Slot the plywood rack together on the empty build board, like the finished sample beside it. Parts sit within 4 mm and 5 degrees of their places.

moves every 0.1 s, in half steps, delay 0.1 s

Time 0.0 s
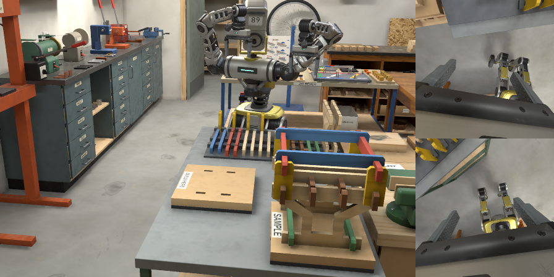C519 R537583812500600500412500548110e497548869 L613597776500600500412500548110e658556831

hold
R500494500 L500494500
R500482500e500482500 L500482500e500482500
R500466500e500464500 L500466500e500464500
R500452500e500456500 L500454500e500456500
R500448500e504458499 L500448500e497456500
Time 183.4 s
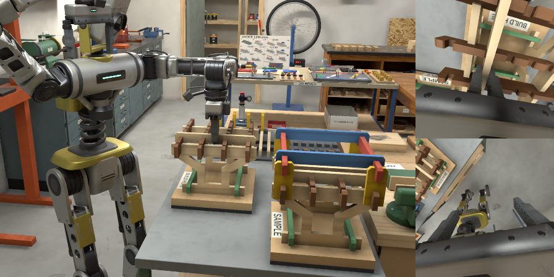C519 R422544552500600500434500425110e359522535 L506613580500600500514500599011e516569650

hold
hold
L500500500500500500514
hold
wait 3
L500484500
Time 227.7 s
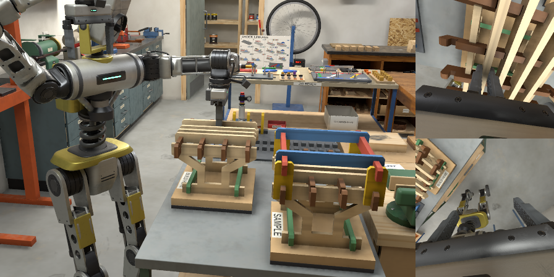C519 R422545552500600500434500425110e360523536 L509611607500600499486499401011e519570678

L501512502
L501516502
L501516502
L500518500
L498518501
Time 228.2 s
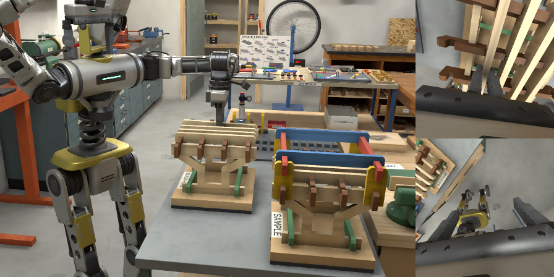C519 R421544552500600500434500425110e360522536 L510612607500600499486499401011e519571678

hold
hold
L502494499500500500500
hold
hold
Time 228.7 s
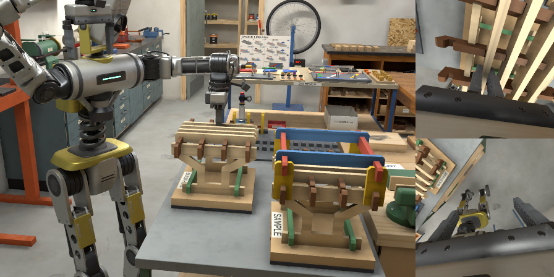C519 R422545552500600500433500425110e360523536 L509612607500600499486499401011e519571678

hold
L500500500500500500500
hold
hold
hold
hold
L500500500500500500514
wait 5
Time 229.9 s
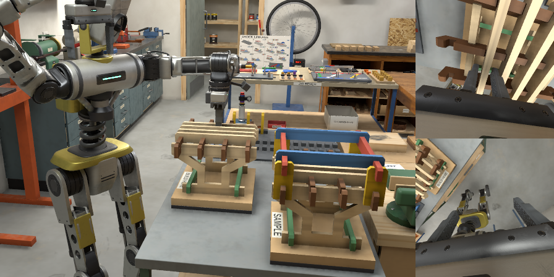C519 R422545552500600500434500425110e360523536 L510612607500600500486500401025e519571678

L490492501
L473482505
L451476508
L433474511502500499500
L430478510
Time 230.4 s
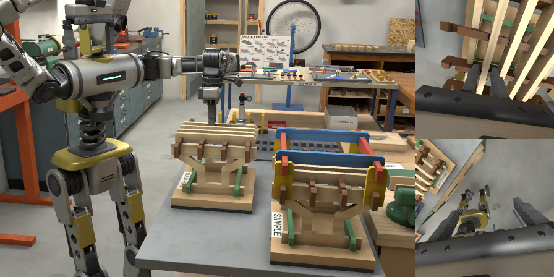C519 R422545552500600500434500425110e360523536 L502608609500600500486500401025e519570677

L438484508
L460488506
L481494503
L496500501
hold
